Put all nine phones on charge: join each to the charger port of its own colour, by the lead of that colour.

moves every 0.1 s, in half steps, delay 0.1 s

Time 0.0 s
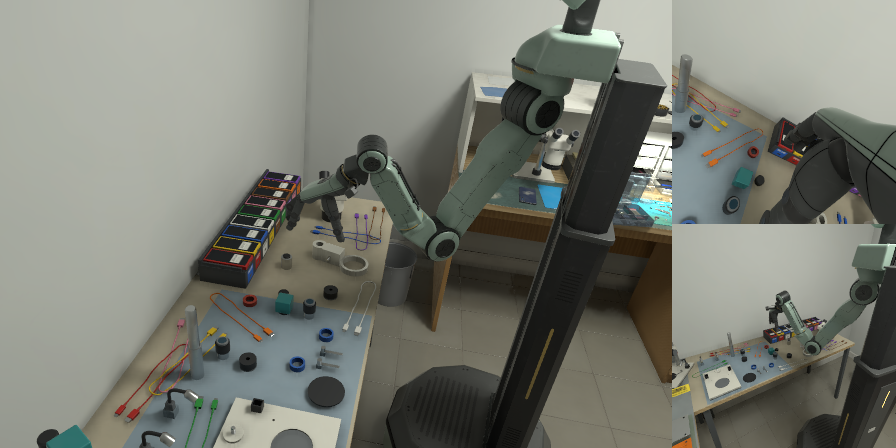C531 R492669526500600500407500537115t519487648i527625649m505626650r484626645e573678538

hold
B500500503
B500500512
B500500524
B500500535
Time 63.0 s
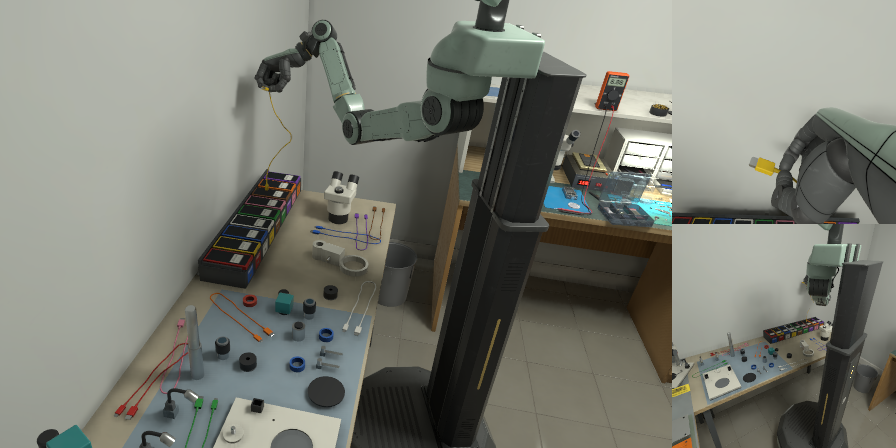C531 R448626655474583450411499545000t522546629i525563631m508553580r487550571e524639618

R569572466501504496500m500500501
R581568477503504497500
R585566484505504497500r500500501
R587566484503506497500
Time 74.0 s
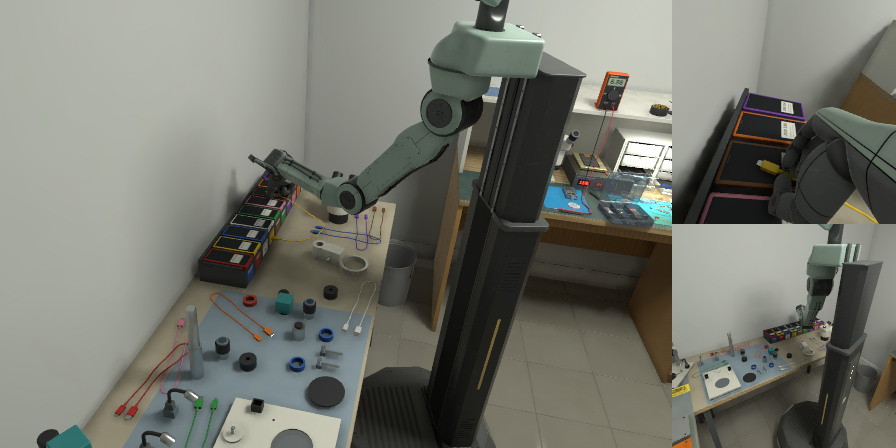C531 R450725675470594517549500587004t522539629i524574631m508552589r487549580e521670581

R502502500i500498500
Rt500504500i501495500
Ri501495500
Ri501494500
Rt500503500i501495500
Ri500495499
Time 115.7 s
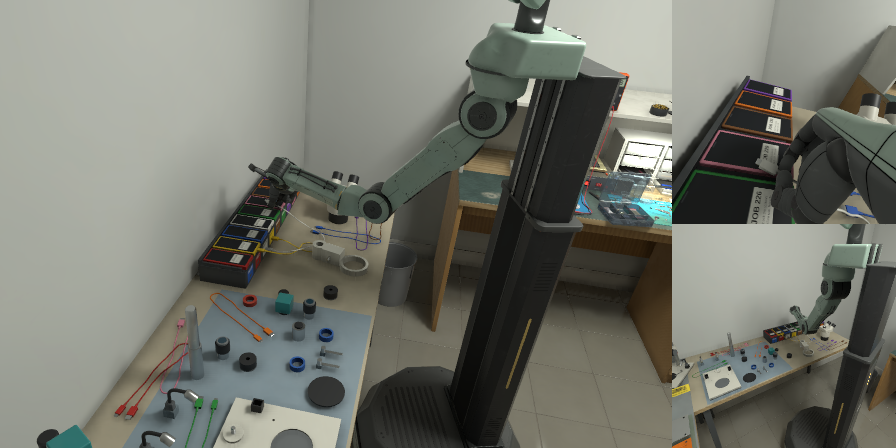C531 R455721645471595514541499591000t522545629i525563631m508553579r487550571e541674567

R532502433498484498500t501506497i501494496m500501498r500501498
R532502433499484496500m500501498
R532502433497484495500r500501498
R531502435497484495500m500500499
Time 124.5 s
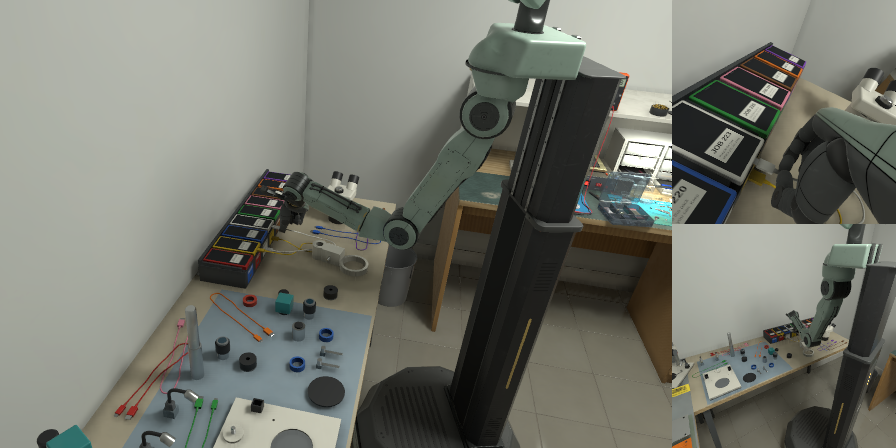C531 R464728620477597496522509597000t522545629i525562631m508553581r487550571e553682558

R498498500499502496500i501495497m500500497r500501497
Rm500500497
Rt501503498i500497498m500500499r500500499
Rm500500501r500499501
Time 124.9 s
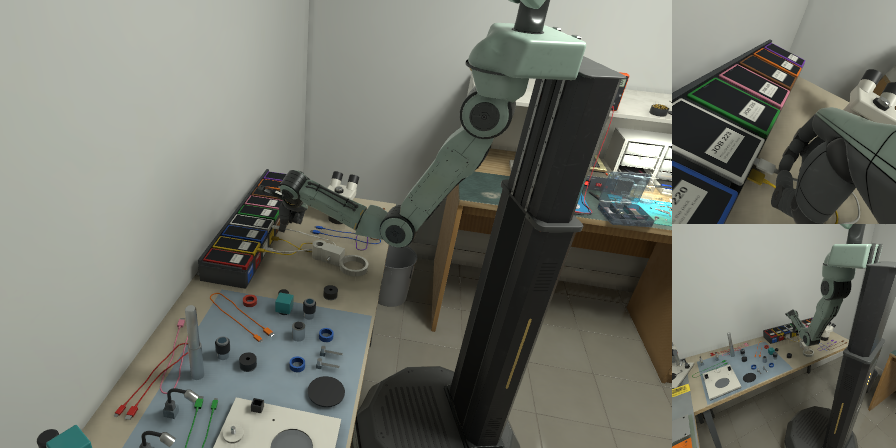C531 R464728619479598496523509597000t522545629i525562631m508553578r487551569e552682558

Rt501504498i500496498r500499502
R500502502499498506500t501506498i501495497r499500500
R497504503497496512500m500500499r500501499
R493504505498496510500i501494497m500501498r500501498
R487500503501498506500t501506497i501494496
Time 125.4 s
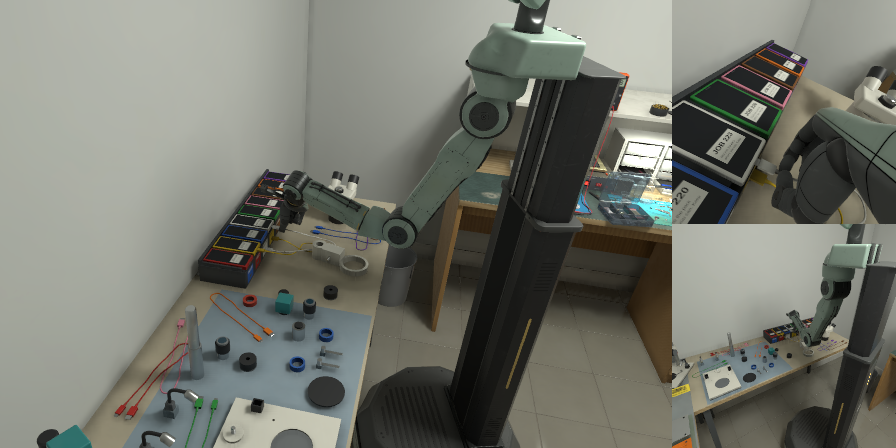C531 R464729620474596494521511597000t521545629i525563631m509554578r486551569e554683558

R483498502t502508496i502493496m500500498
R481498502t503509495i502491494r500500499
R483498502t503510495i502490494m500500499
R485496501i502489493
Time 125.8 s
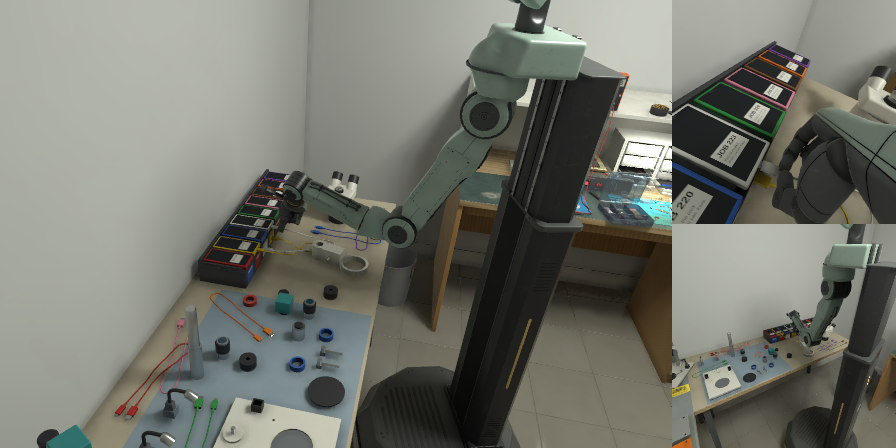C531 R462729621473596494520511597000t521546629i525563632m509554576r486551568e553682559

Rt503512494i502488492
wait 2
R484496500
R482496500
R481496502
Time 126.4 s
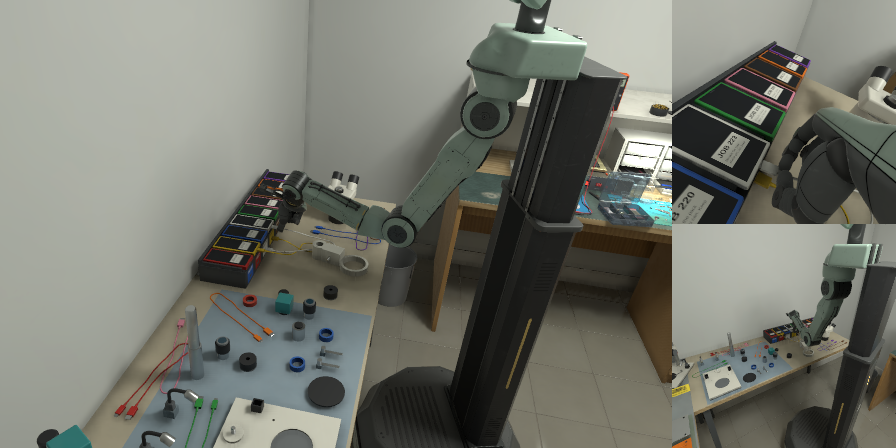C531 R462729620473596495521511597000t521546629i526563632m509554576r486551567e553682559

hold
hold
R486498499t501506497i500494496
R492498498t500499500i500499500
R496500499i500501500
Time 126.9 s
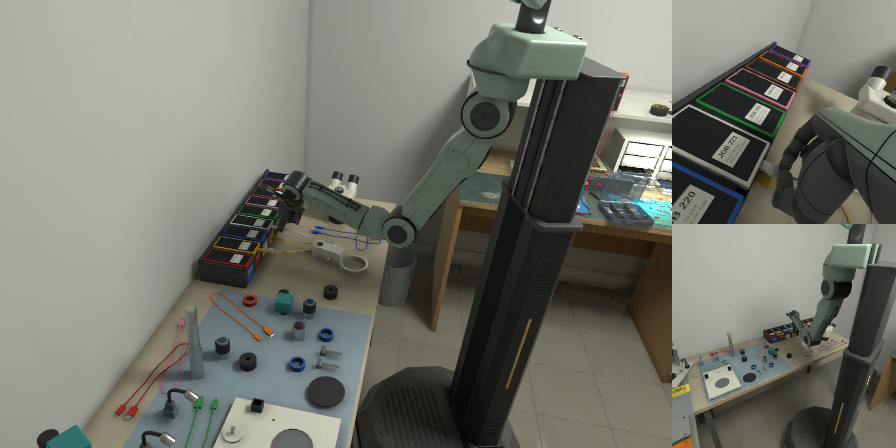C531 R462728620473596495520511597000t521546629i525563631m509554576r486551567e553682558

R500502500
Rt500498500i500502500
R498498498i500502500
R503484497t500495500i500506500m500500501r500500501
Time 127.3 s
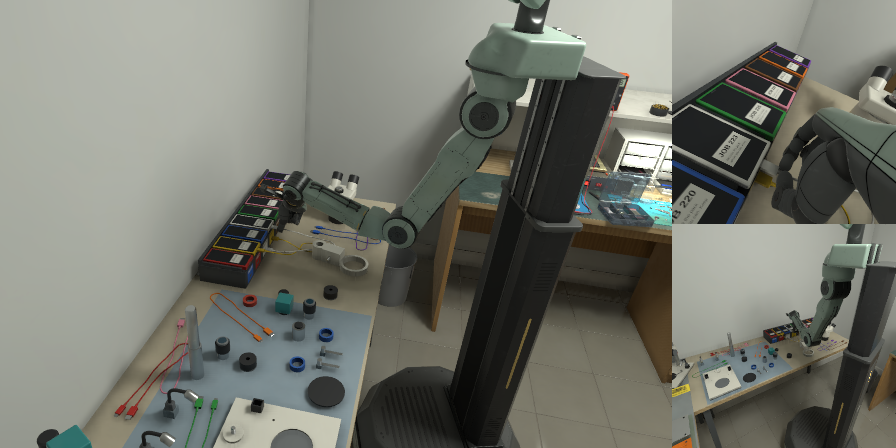C531 R462729620473596495520511597000t521544629i526565631m509554576r486551567e554683558

R511468498t501493500i499512500m500499506r500498506
R533462499500500500500t501495500i499509500m500498509r500499506
R554464504503500503500t501498500i499504500m500498509r500499506
R575478523508502510500m499500507r500499506
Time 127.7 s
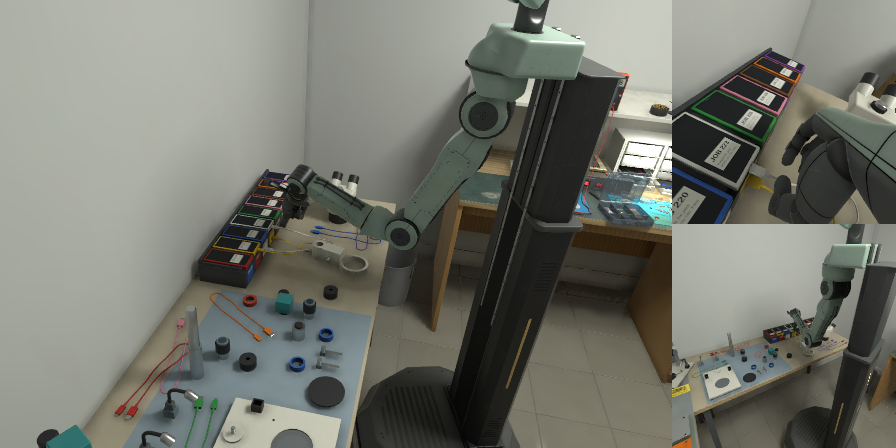C531 R469721620472596496520510597006t522538629i525575631m509552584r487550574e559685557

R589494543513502517500i499499499m499501505r500499505
R595504552516502518500r500499504
R592510554516504518500
R585522550511502513500
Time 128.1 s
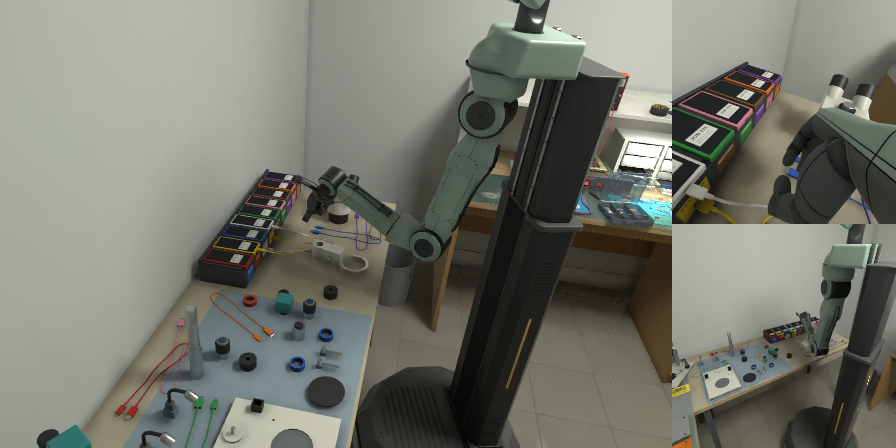C531 R488721631459591506521503598006t522538629i524574630m508553589r487548579e578690550

R574532543508502508500
R554532533
R532526520
R516514510
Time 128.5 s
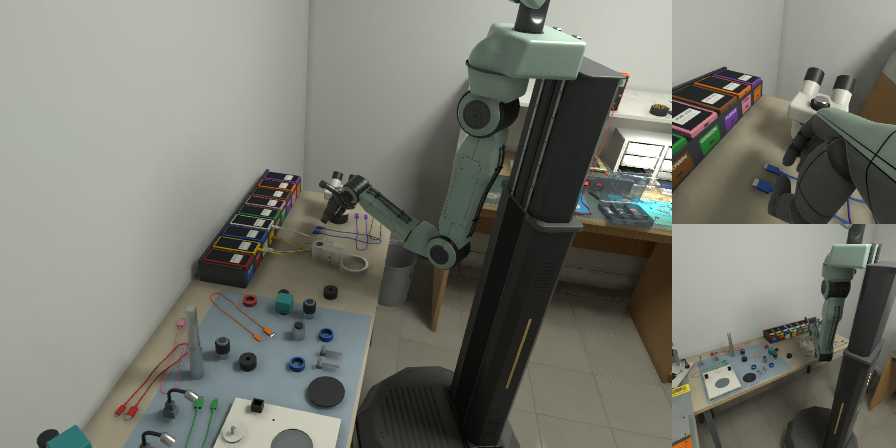C531 R500727639456589509521500598006t522538629i524574630m508553589r487548579e586691546

hold
hold
hold
R496514501
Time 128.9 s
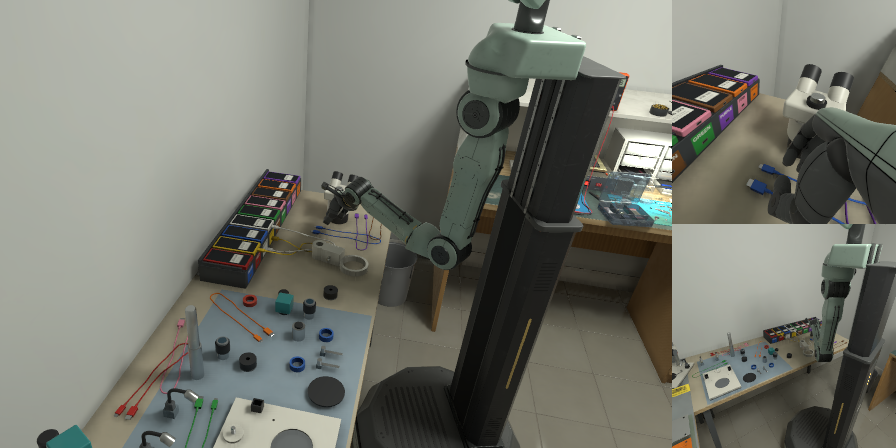C531 R501727639456589510522500598006t522538629i524574630m508553589r487548579e586691546

R491528502500502500500
R489536504500504500500
R487540503500504500500
R489540504500504500500
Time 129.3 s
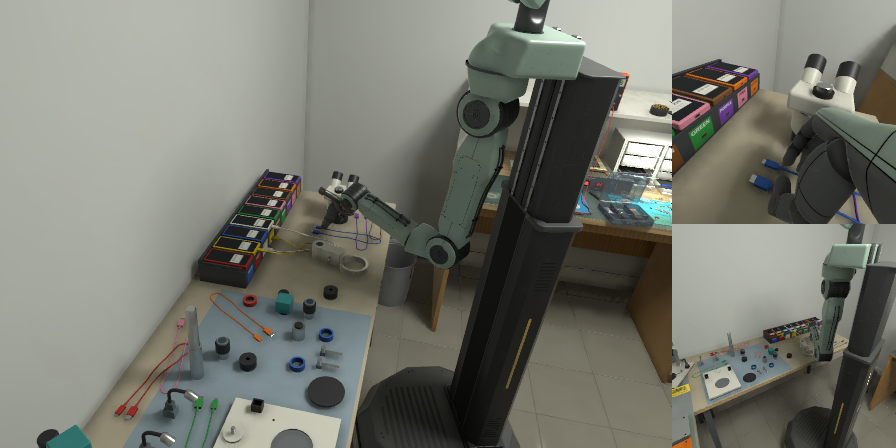C531 R498735640456589511524500597006t522538629i524574630m508553589r487548579e585690547

R491538504500504500500
R493534503
R496528501
R498522500
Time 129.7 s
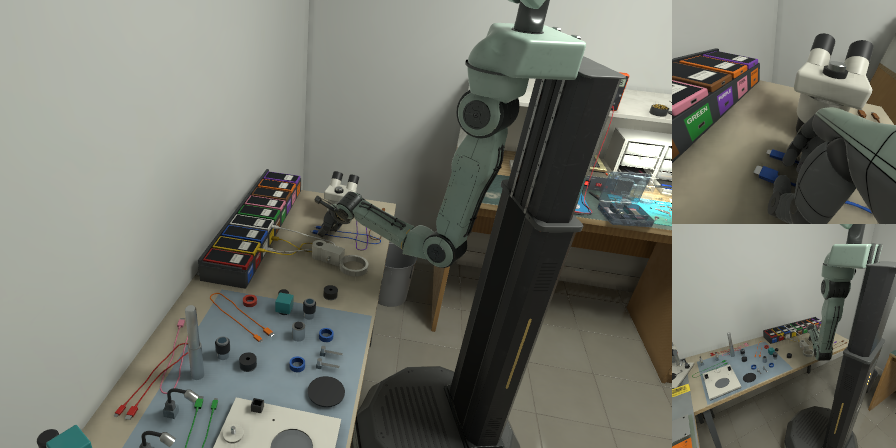C531 R497742641456589511525500597006t522538629i524574630m508553589r487548579e583690548

R500518498
R500510498
R500506498500502500500
hold
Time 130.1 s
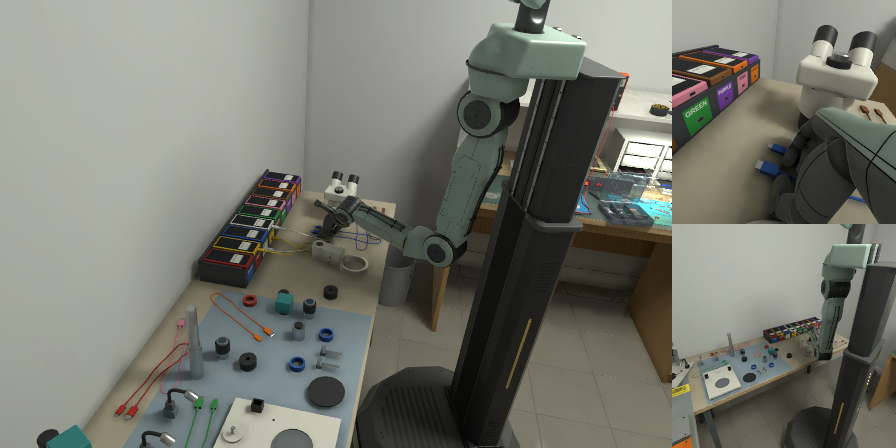C531 R497744640456589512526500597006t523539629i524574630m508553589r487548579e583690548

hold
Ri500499501
Rt500501500
Rt499504500i500495500
hold
Rt500504500i501495500
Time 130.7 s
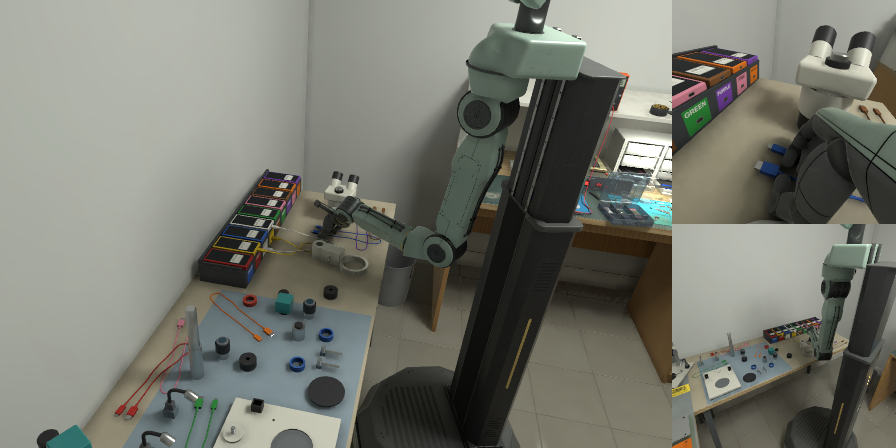C531 R497744641456589513526499596001t522541629i524572631m508553589r487548579e583690548

Rt500503500i500495500
Rt500503500i500495500
Rt500500499i500498499
R500506500t501503498i501497498m500500497r500500497
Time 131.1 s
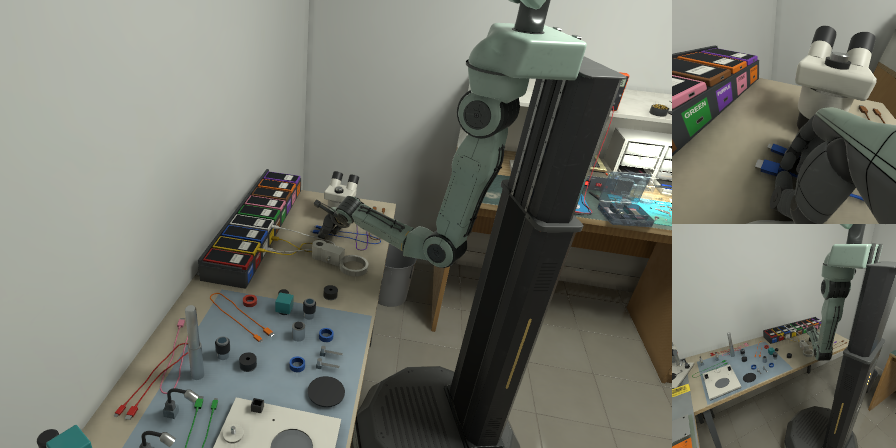C531 R497744640456589512526499596000t522544628i525567630m508553589r487548579e583690548

Rt501505498i501495498m500500496r500500496
Rm500500496
Rt500504499m500500496r500500497
Rt500505498i501496498m500500496r500500497
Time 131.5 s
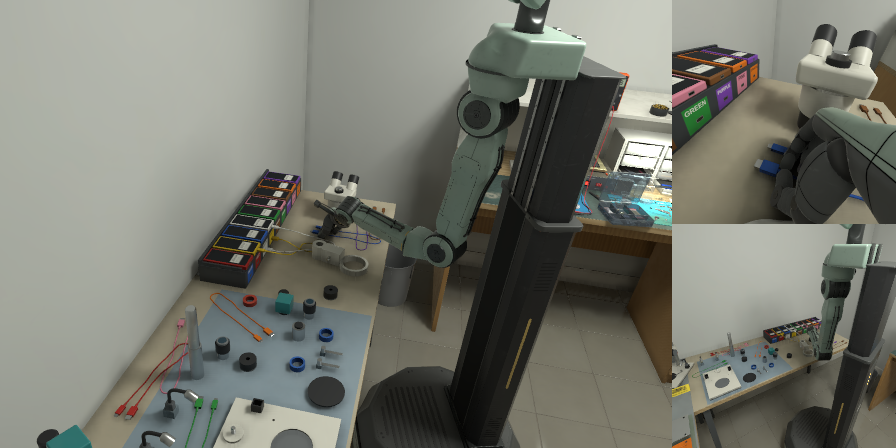C531 R497744640456589512526500596000t523546627i525564630m508553584r487548575e583690548

Rm500500496r500500497
Rm500500496r500501497
Rm500500496r500501497
hold
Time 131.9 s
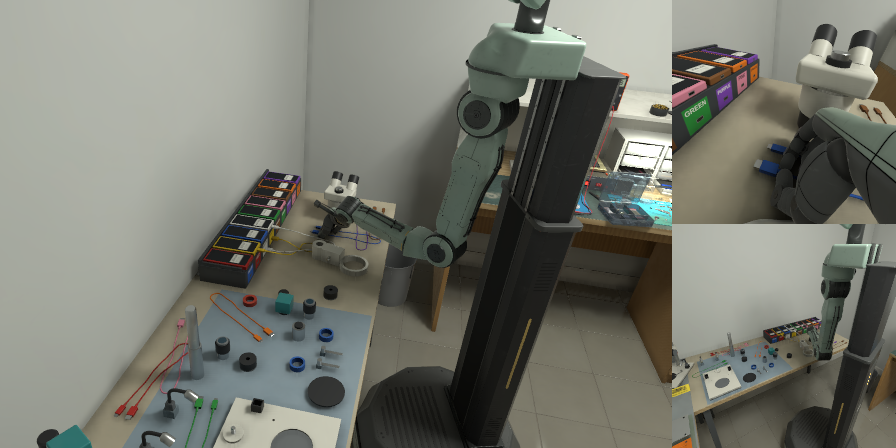C531 R497745640456589512526500597000t523546627i526565630m508553579r487549571e583690548

Rm500501497r500501497
R502500500
R502486500
R500468500t500504499i500496498r500502499
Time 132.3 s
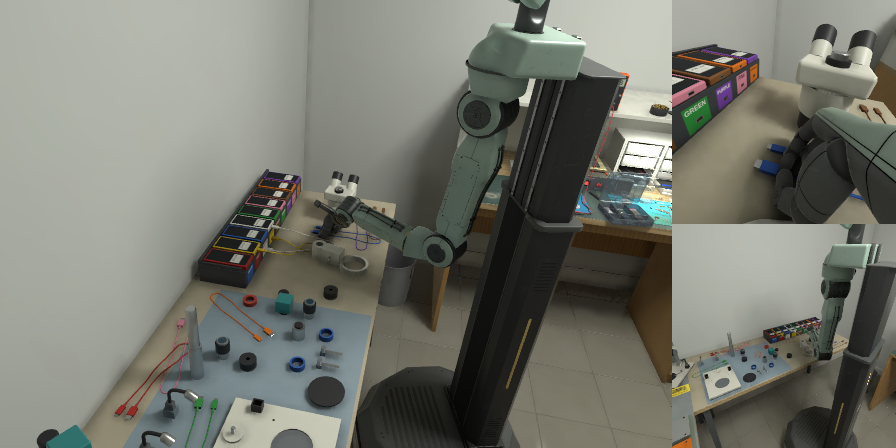C531 R497744640456589512526500596000t523546628i526565630m508554576r487550568e583690548

R502448500500498502500t500502500i500498499r500501499
R506436499499494504500t500501500m500500502r500500501
R515432497498492508500m500499503r500499503
R521434499498490510500t500502499
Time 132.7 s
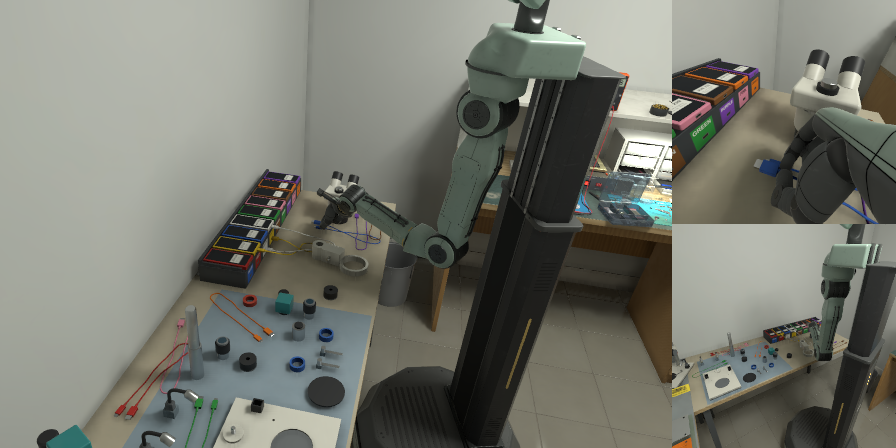C531 R498732640454588510524501597000t523546628i525565630m508554577r487551568e584690547

R523436497499486512500t500503499i500497499
R523436497499486514500i500496498r500500499
R523436497497488514500t500502499i500498499r500500499
R523436497497486514500r500500501
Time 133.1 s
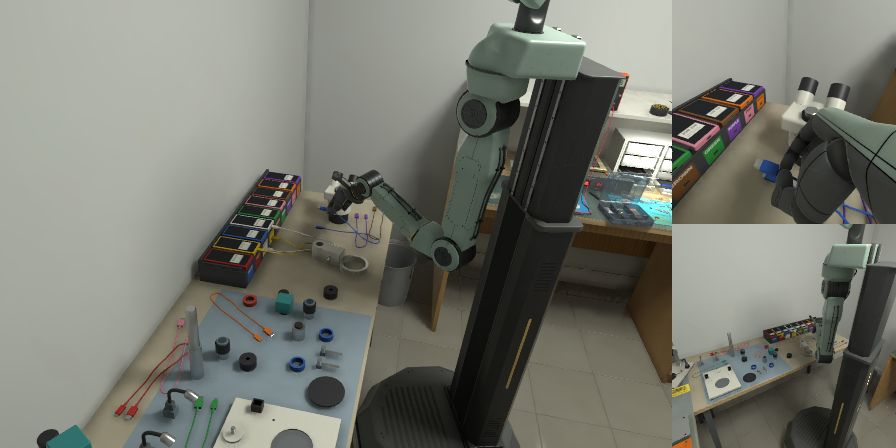C531 R503716639444583504513505599000t522546628i525565630m508553579r487551570e589691543

R523438499497486514500t501503499i501497499r500500501
R523438499497486512500i501496498m500501499r500500499
R523436497497486512500i501497498
R523436497497488514500t500502499i500498499r500500499
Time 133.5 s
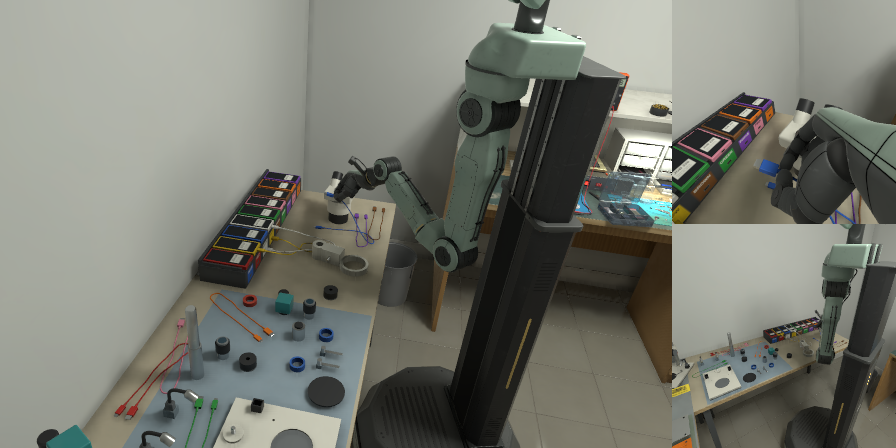C531 R507703638437578497503507600000t523546628i525564631m508553578r487551570e590691543

R523436499499488514500i500497498m500500501r500500501
R523436499499486514500t500503498r500500501
R523436497497486514500m501500500
R521438497497486512500m500500499r500500499
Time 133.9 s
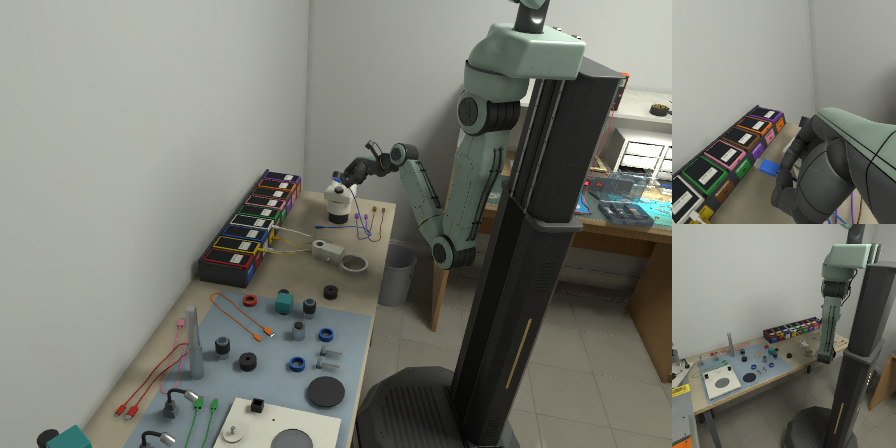C531 R512688637430570489492508599000t523546628i525564630m508554579r487551570e589691545

R521438499497486512500t501504498i501496498
R523436499497486514500m500500498r500501498
R523436499497486514500t501505498i501495497
R523436499497486512500
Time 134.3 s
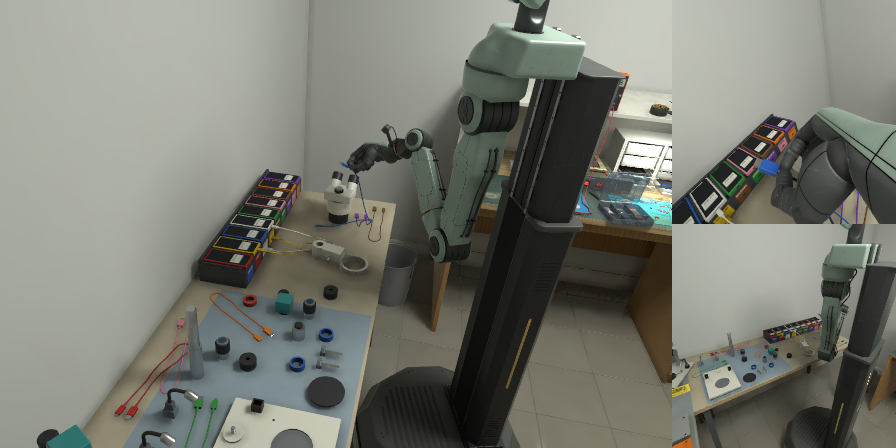C531 R518672636424562479480508598000t523546628i525564630m508554577r487551568e587690553

R523436497497486512500
R521438497497486514500i501494497r500500499
R521438499497486514500
R523436499497488514500
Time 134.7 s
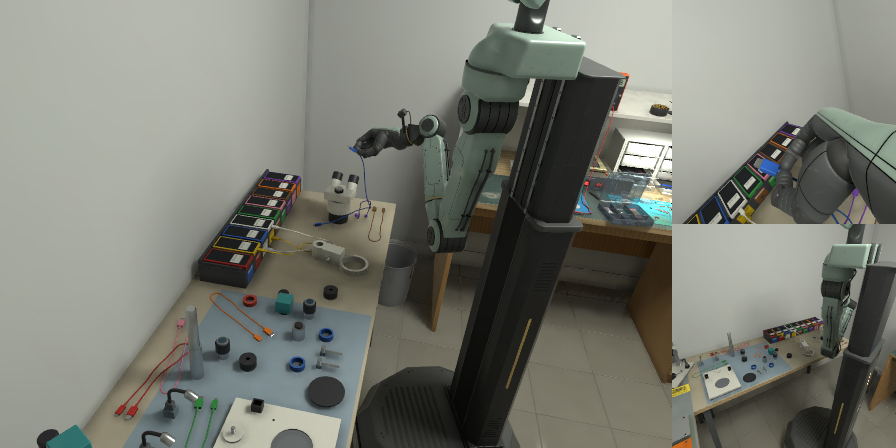C531 R522658635421554470469507595000t523546628i525564631m508554576r487552567e587688563

R523436499497488514500
R521438499497486514500
R521438499497486512500
R521436499497486512500i501495497
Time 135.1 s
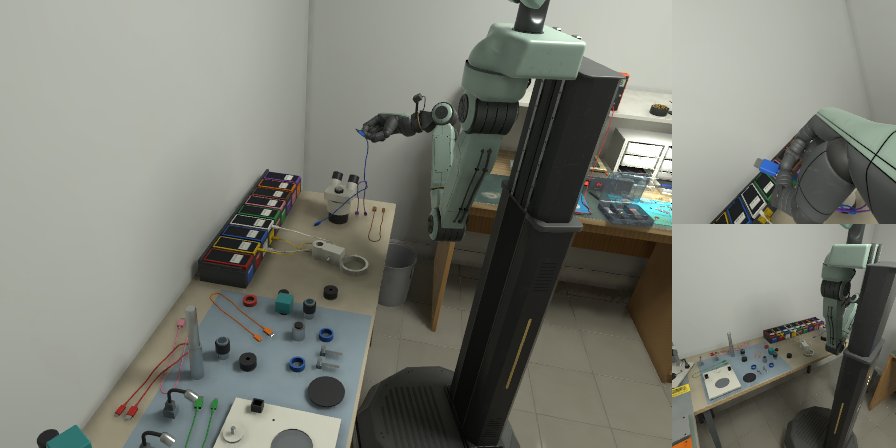C531 R527643635420546462460505591000t523546629i525564631m508554576r487551567e589685575

R521436499497486514500
R521436497497486514500t501506497
R519436496497486512500
R516436500497488512500
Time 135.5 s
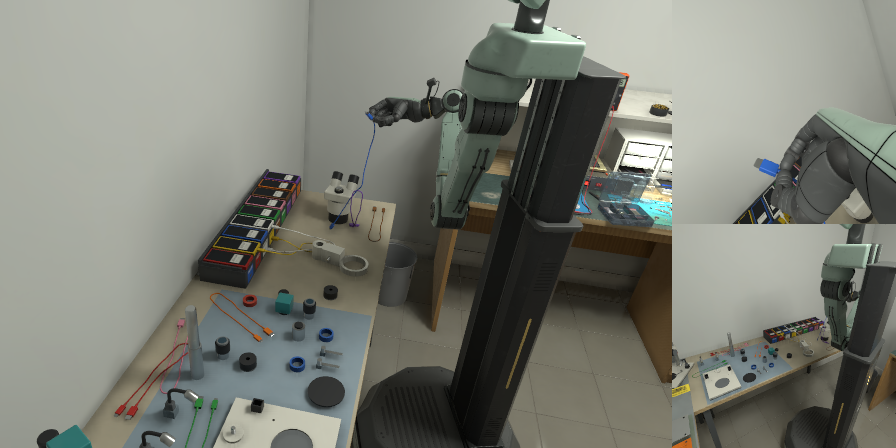C531 R532629634420538453450503587000t523546629i525564631m508554576r487551567e592681586

R513434499498490510500t501505498
R511432498498492508500t500503499i500497498r500500501
R509432498499494506500m500500502r500499502
R506432499499496504500i501497498
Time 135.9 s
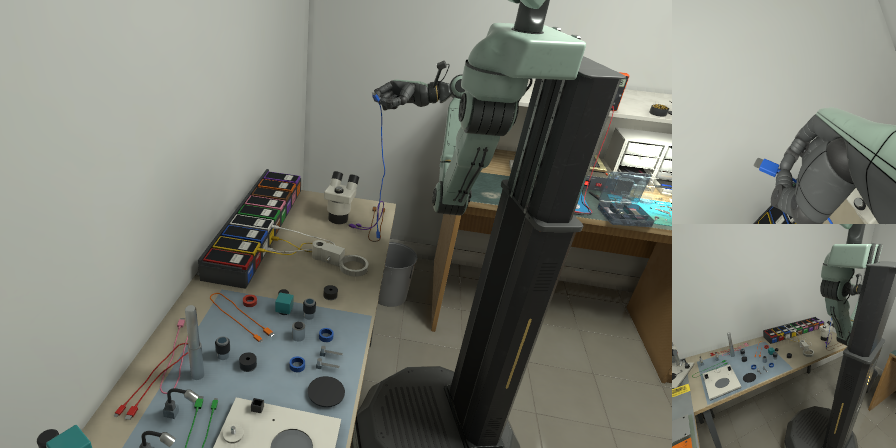C531 R535613633421532447445501583000t523546629i525564631m508554577r487551568e595674598

R504432501499498504500t501504498i501496497m500500501
R502434500m500500499r500501500
R500446500t501505498i501495497r500501499
R500460498t501506497i501494497
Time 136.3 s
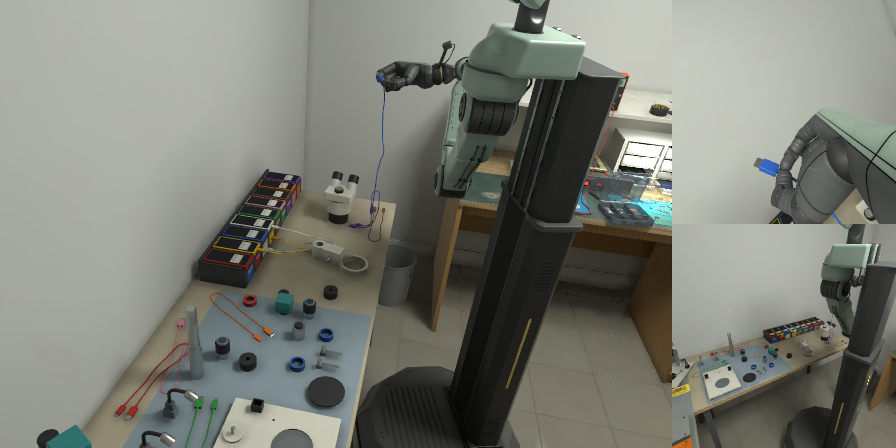C531 R535599633421531447444500583000t523546629i525564631m508554577r487551569e596666609

R500478498m500500499
Rt500504498i500496497
Rt500502499i500497498m500500501
Rm500500502r500499502
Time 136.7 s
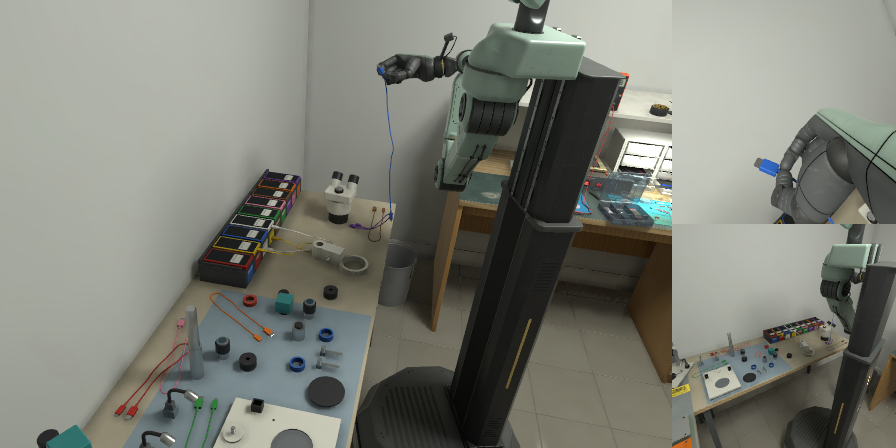C531 R535597633421531447444500583000t523546629i525564631m508554576r487552568e596664611

Rm500500503
Rm500500503r500499503
hold
hold
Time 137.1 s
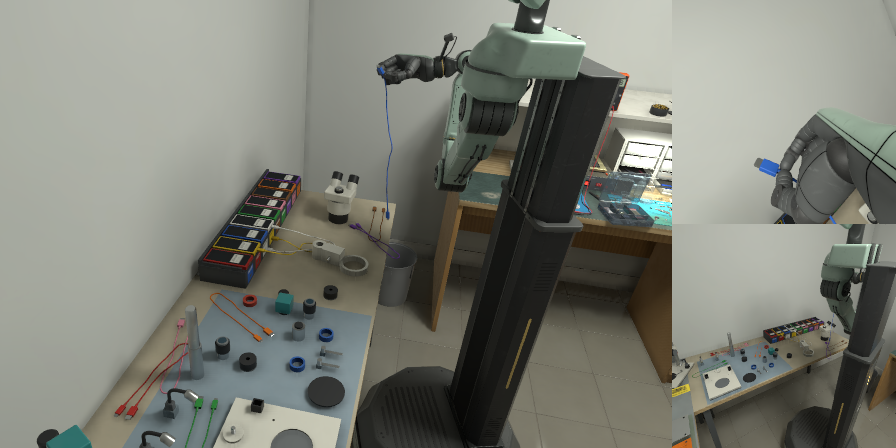C531 R535597633421531447444500583000t523546629i525564631m508553580r487550571e596664611

hold
hold
hold
hold
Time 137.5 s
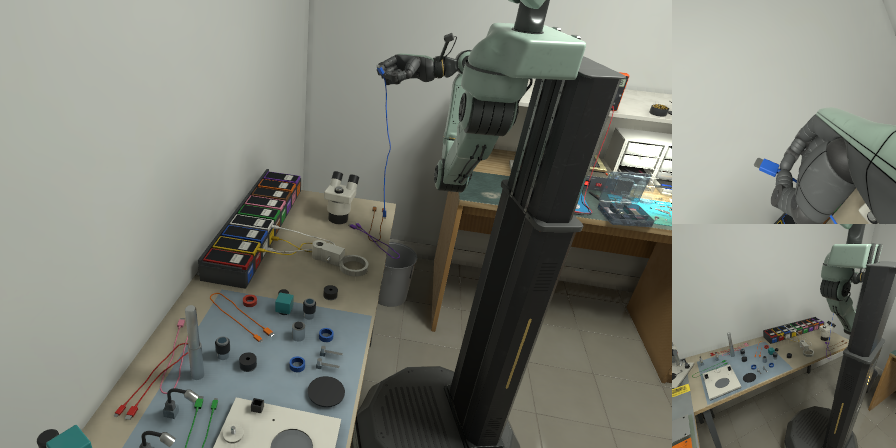C531 R535597633421531447444500583000t523546629i525564631m508553580r487550571e596664611

hold
hold
hold
hold
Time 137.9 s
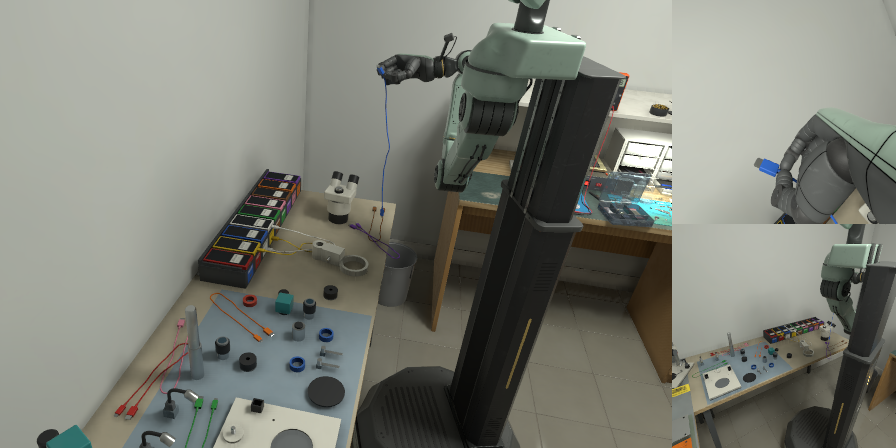C531 R535597633421531447444500583000t523546629i525564631m508553580r487550571e596664611

hold
hold
hold
hold
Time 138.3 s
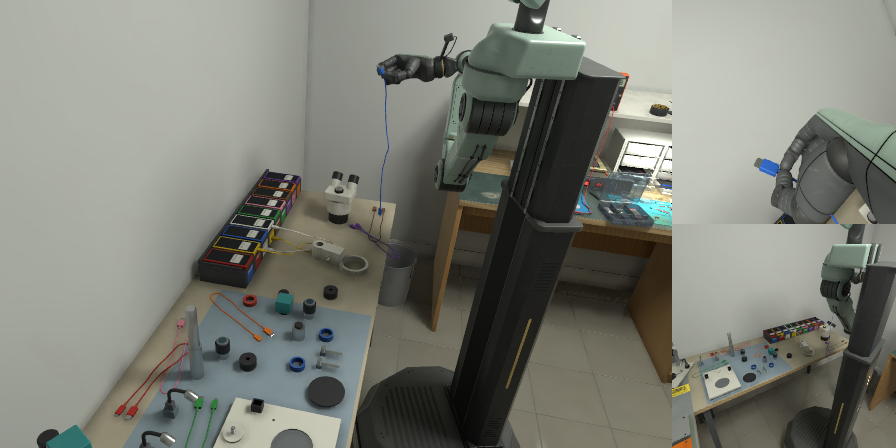C531 R535597633421531447444500583000t523546629i525564631m508553580r487550571e596664611

hold
hold
hold
hold
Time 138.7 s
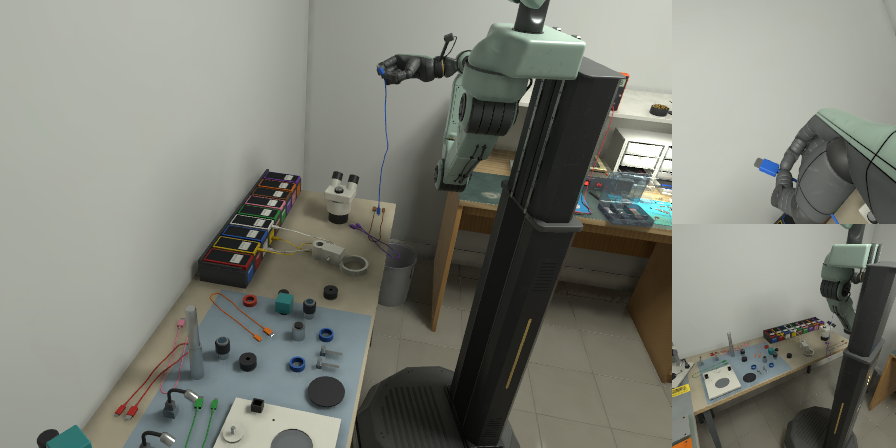C531 R535597633421531447444500583000t523546629i525564631m508553580r487550571e596664611

hold
hold
hold
hold
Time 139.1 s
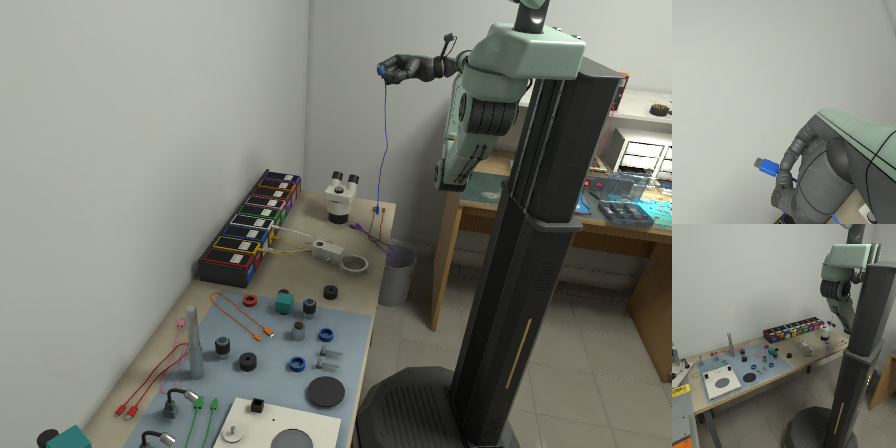C531 R535597633421531447444500583000t523546629i525564631m508553580r487550571e596664611

hold
hold
hold
hold
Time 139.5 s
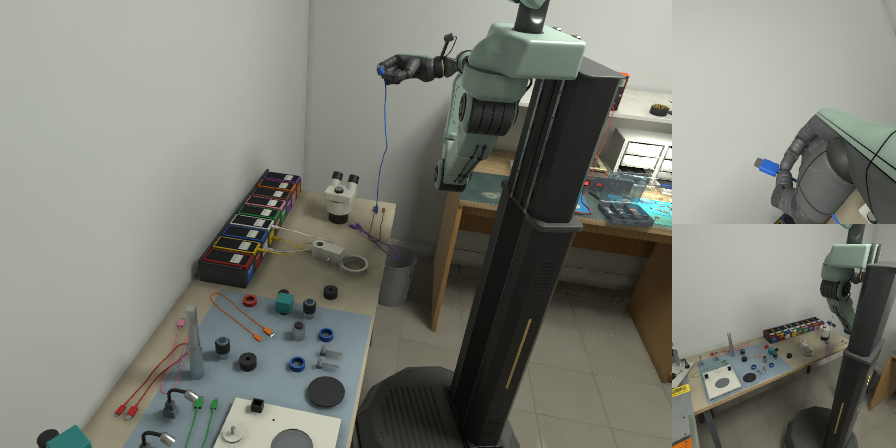C531 R535597633421531447444500583000t523546629i525564631m508553580r487550571e596664611

hold
hold
hold
hold
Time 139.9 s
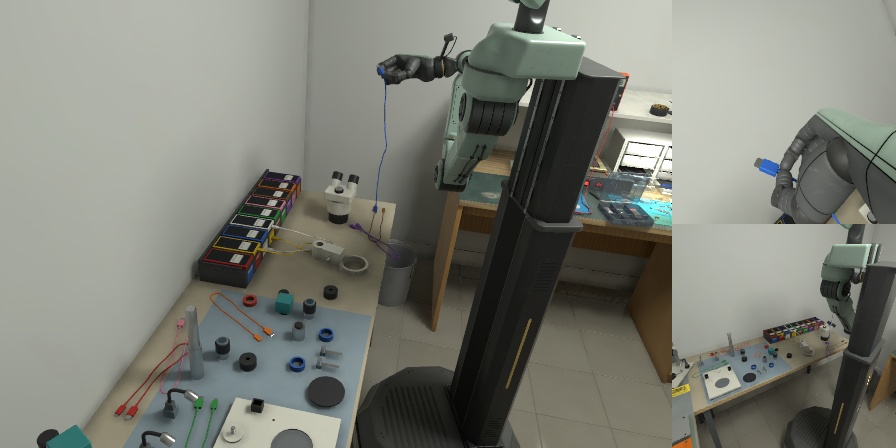C531 R535597633421531447444500583000t523546629i525564631m508553580r487550571e596664611

hold
hold
hold
hold
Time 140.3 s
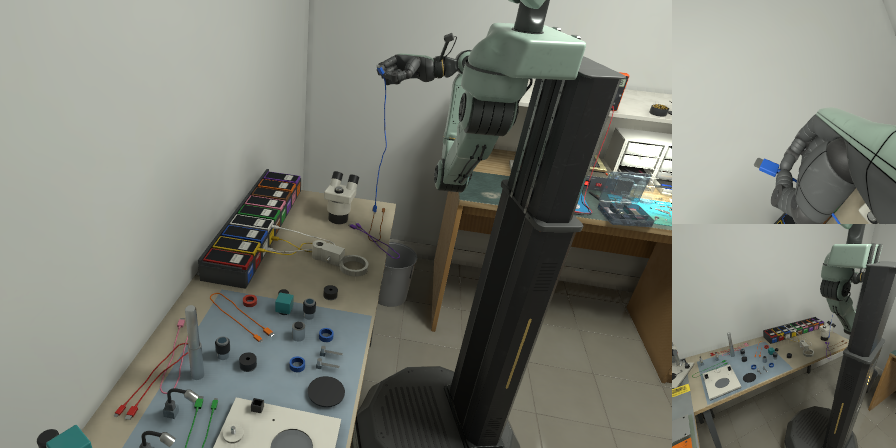C531 R535597633421531447444500583000t523546629i525564631m508553580r487550571e596664611

hold
hold
hold
hold
